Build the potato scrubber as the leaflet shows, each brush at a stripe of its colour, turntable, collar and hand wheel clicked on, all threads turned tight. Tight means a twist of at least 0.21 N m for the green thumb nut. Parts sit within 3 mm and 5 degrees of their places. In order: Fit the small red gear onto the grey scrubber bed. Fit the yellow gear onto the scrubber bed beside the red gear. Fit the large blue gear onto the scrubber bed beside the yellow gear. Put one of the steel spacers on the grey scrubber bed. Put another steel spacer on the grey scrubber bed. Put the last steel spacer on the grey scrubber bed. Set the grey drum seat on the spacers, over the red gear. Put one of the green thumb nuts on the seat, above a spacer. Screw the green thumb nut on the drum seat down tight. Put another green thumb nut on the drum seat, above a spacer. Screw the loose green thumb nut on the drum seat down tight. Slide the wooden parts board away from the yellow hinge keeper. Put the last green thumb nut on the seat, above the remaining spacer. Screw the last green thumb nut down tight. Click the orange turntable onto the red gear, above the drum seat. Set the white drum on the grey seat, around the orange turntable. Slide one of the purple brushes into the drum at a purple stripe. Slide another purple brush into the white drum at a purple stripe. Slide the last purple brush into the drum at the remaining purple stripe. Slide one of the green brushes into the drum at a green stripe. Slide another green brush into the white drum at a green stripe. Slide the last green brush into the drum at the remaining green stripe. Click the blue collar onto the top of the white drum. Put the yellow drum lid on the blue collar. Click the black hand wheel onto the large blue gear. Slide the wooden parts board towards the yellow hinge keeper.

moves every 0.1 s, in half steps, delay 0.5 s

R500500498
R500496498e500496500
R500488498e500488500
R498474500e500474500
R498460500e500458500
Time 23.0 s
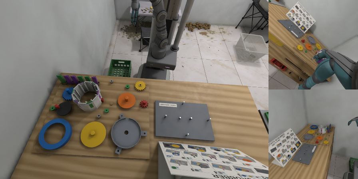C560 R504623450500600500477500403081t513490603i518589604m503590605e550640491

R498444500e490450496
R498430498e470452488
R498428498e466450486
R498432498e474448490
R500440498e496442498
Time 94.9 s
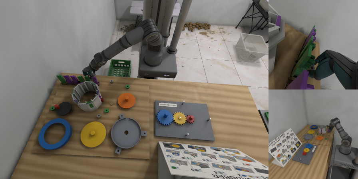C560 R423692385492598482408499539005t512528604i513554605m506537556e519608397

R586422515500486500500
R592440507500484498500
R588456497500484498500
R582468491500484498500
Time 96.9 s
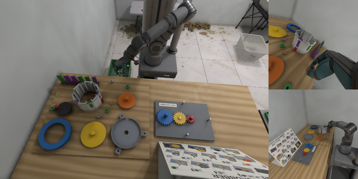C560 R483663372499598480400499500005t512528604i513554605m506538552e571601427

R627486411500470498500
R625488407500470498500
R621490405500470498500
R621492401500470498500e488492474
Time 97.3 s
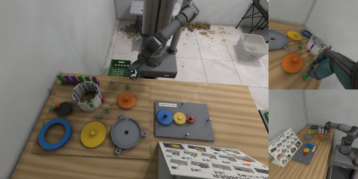C560 R503659360502598481401499484005t512528604i513554605m506538552e578606434

R619494399500470498500e486490464
R615496397500470498500e486494452
R613498395498472500500e494502440
R609502391498472500500e499512430
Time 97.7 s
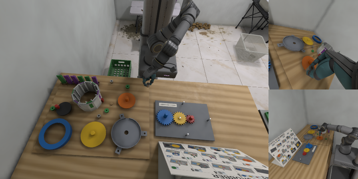C560 R525657345505598482406499467005t512528604i513554605m506538552e580607435

R607508387498472498500e505520420
R601514383500472498500
R595522379500472498500
R587532377500474498500
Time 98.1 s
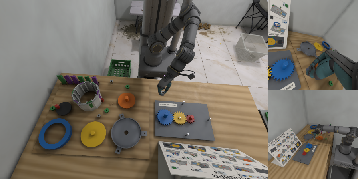C560 R541656332508598484411500455005t512528604i513554605m506538552e579606431

R577546375498476498500
R561566381498480498500
R541588394498484498500
R523598416500488498500
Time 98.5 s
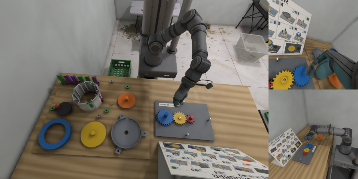C560 R558657315510598485418499442005t512528604i513554605m506538552e580609419

R508594444
R500574468
hold
R496522494
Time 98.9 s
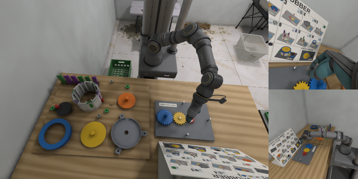C560 R571666295512598486427500432005t512528604i513554605m506538552e580620399

R496506498498500500500
hold
hold
hold
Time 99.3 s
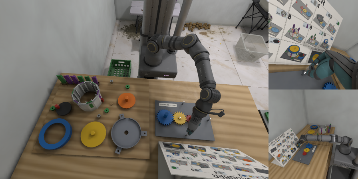C560 R573678288513598487429500430005t512528604i513554605m506538552e579627393

R496500500
R496504498498500498500
R496508498
R496512498
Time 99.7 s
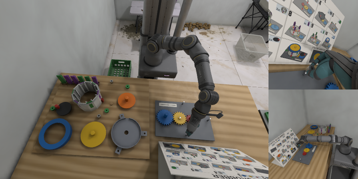C560 R573680287513598486429500430005t512528604i513554605m506538552e580628392

R496514500
R498516500500500498500
R498516500
R498516500
R498514500
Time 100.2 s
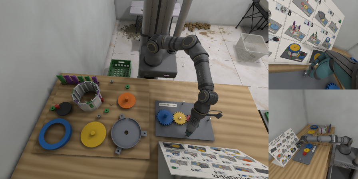C560 R572681287514598486429500430005t512528604i513554605m506538552e580628392

R498514500
R498514500
R498514500
R498514500
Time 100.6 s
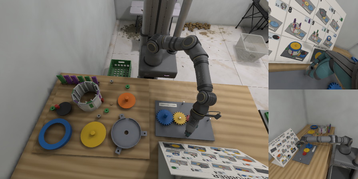C560 R572683287514598485429500430005t512528604i513554605m506538552e580628392

R498514500
R498516500
R498516500t504516495
R498516500
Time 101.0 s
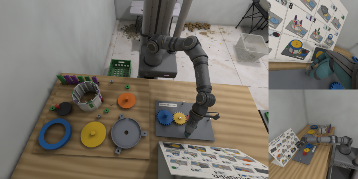C560 R572686287514598485429500430005t512528604i513554605m506538552e580629392

R498514500
R498512500
R498508500
hold
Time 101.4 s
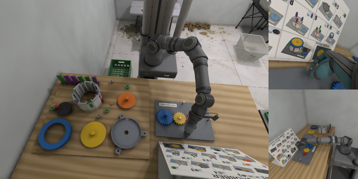C560 R572688287514598485429500430005t512528604i513553605m506538552e581630392

hold
R498500500t501517494
hold
hold
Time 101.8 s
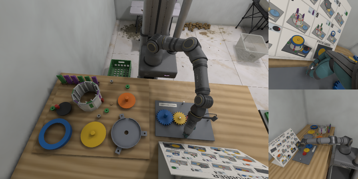C560 R572690287514598486429500430005t514527605i513553605m506538552e581631391

hold
hold
hold
R496500502
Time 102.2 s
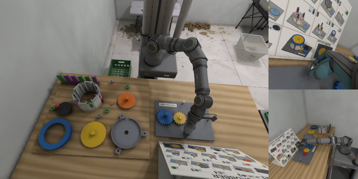C560 R572691287514598486429500430005t514527605i513553605m506538552e581631391

hold
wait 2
Rt501513496i502487496
Rt500505499i501495499
Rt500499500i500501500
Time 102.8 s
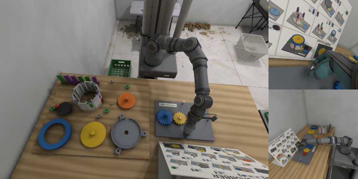C560 R572691287514598485429500430005t514528605i513553605m506538552e581631391

Rt500499500i500501500
Rt500498500i500502500
Rt500498500i500502500
Rt500494500i500505500m500500501
Rt500490500i500509500m500499505
Rt499491500i500506500m500500506
Ri500504500m500500506
Rm500500505
Rm500499504
hold
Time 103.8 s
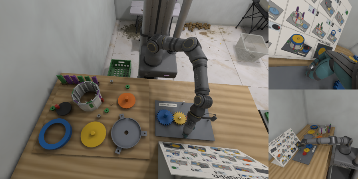C560 R572691287514598486429500430011t514524605i513557605m506538553e581631392

hold
hold
hold
R498472500
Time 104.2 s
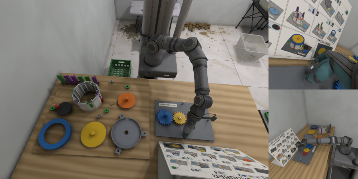C560 R572691287514598486429500430023t513515605i513563605m506537560e581631392

R494444504
R476416518498494500500
R452406538498486500500e480424546
R422412561498478498500
R403428579498474496500
R389448589498470496500
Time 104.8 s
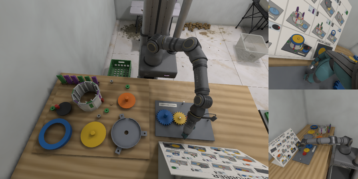C560 R572690287514598486429500430022t513515605i513564605m506536562e581631392

R385464595498468496500
R383474597498468496500
R381480599500468496500
R381484599500468496500
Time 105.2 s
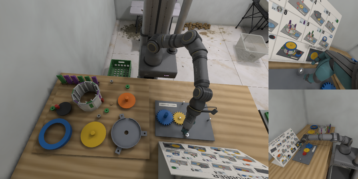C560 R565676293516598485434499425022t513515605i513564605m506536562e576616400

R381486599500466496500
R383488597498466496500
R381490597498466496500
R381492597498466496500
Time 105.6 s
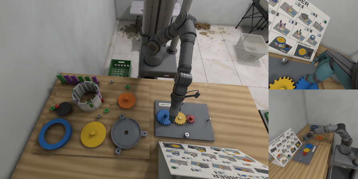C560 R550670305520597486445499416022t513515605i513564605m506536562e565603409

R381494597500466496500e409504573
R383498597500466496500
R383500597500466496500
R381504597500466496500
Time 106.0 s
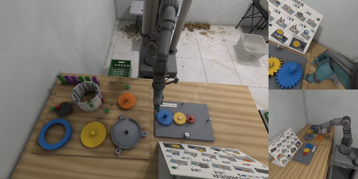C560 R532668320524596489461500408022t513515605i513564605m506536562e543594422

R381504595500466496500
R381508595502466496500
R381510595502466496500
R381514595502466496500
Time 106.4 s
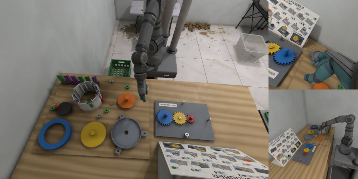C560 R512667337528596493479499402023t513515605i513564605m506536562e525595436

R383520597502466496500
R383528595502466494500
R387538593502468496500
R397554585502470496500
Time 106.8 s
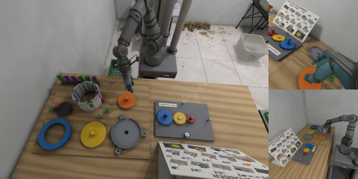C560 R497667350531595497495499400023t513515605i513564605m506536562e515598443

R411568573502474498500
R438576551502482498500
R464572528e464540496
R486550512
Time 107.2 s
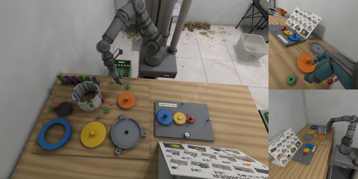C560 R479669365533594503513499401023t513515605i513564605m506536562e503606448

R496528502
hold
hold
hold
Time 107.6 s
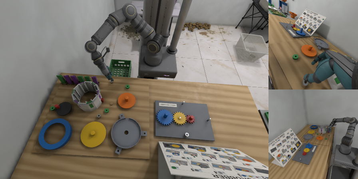C560 R463680378534594509528499404023t513515605i513564605m506536562e490618451

hold
hold
hold
R502498498
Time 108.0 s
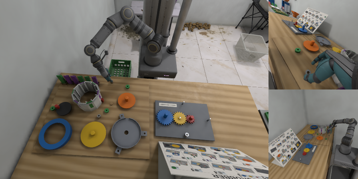C560 R462685379534593510529499404023t513515605i513564605m506536562e490619450

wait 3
R500516498502500500500
R498532496502498498500
R498544496
R498544496
R500532498
hold
hold
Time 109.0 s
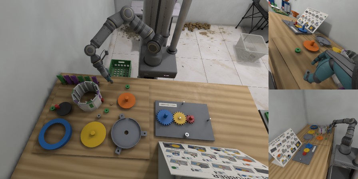C560 R462685379534594510529499404023t513515605i513564605m506536562e490619450

hold
hold
Rt500504500i500497500
Rt500507500i500495500
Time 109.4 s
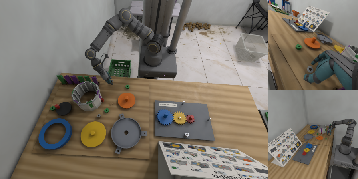C560 R462691378535593511530500404023t513515605i513564605m506536562e487622450

Ri500495500
Rt500506500i500495500
R500500498t500506500i500495500
Rt500505500i500495500
Rt500506500i500494500
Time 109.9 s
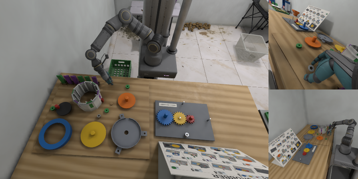C560 R462692378535593511530500404019t513517605i513561605m506536562e487623450

Rt500506500i501494500
Rt500503499i500498499
Rt500508497i501493497
Rt501514494i502487495m500500498
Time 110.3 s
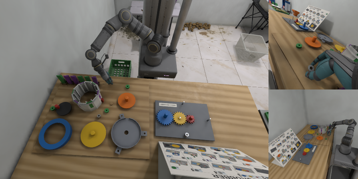C560 R462692378535593511530500404010t513524605i513556605m506536562e487623450

Rt502517493i503484494m500500497
Rt502516494
Rm500500497
Rt501515495m500500497
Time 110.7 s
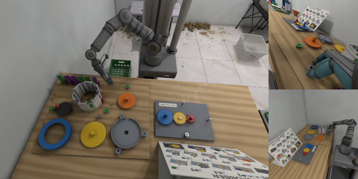C560 R462692378535593511530500404006t513526605i513554606m506536562e487623450

hold
hold
Rt502515495m500500497
hold
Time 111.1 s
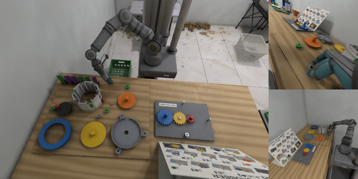C560 R462692378535593511530500404004t513528604i514553605m506536559e487623450

hold
R508476496
R518452492500498500500m500501499
R552438480500494500500
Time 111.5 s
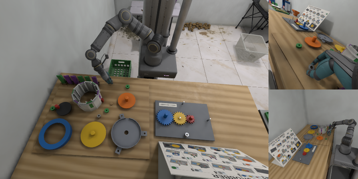C560 R462692378535593511530500404004t513528604i514553605m506536557e487623450

R588442465500490500500
R620454453500486500500e544446492
R636468447500484500500e544448486
R642476445500482500500
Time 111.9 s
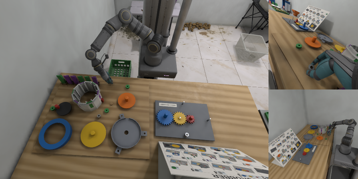C560 R462691378535593511530500404004t513528604i514553605m506536554e487623450

R644484443500482500500
R646486443500482500500
R646490443500484498500
R646490443500484498500
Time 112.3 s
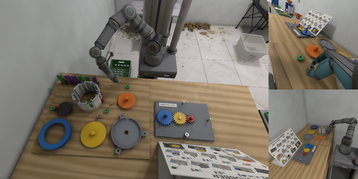C560 R477682372533593513536500407005t513528604i514553605m506537553e494614449

R646492445500484498500
R646494445500482500500
R646494445500482500500
R646496443500482500500e515484434
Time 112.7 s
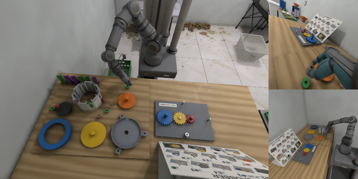C560 R497680365532593516543500410005t513528604i514553605m506537553e498609447

R646496443500482498500e517486428
R646496443500484498500
R644498443498484498500t503515495m500501499
R644498443498484500500
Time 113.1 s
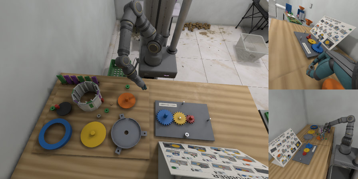C560 R519679356531593519551500414005t513528604i514553605m506537553e500606441

R644500445498482500500
R642500445500482500500
R634502447500484498500
R614506455500488498500
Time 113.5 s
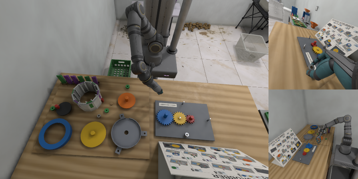C560 R541678348529593522559501419005t513528604i514553605m506537553e503604430

R588510465498490498500
R554508478498494500500
hold
hold
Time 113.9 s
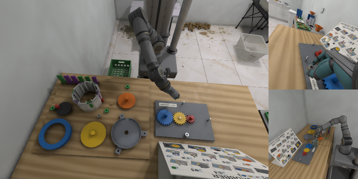C560 R565678339526593525567501426006t514528604i514553605m506538552e508605412

hold
hold
hold
hold
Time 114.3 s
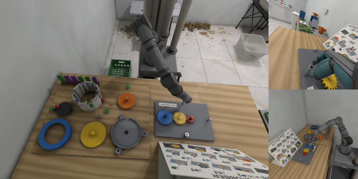C560 R577679335526593526570500429006t514528604i514553605m506538552e511607404

hold
R498500502
hold
hold
R498498500
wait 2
R498500500
R498504500496500504500
